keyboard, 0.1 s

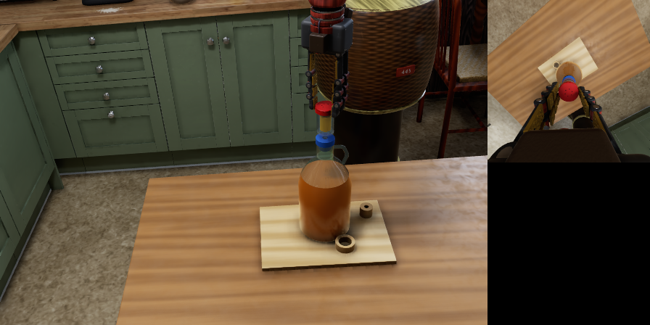R 129 563 990, -1 100 -3, -85 1 53, 43. Camera 929, -5 58 81, 100 8 0

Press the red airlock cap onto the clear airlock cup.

> z17
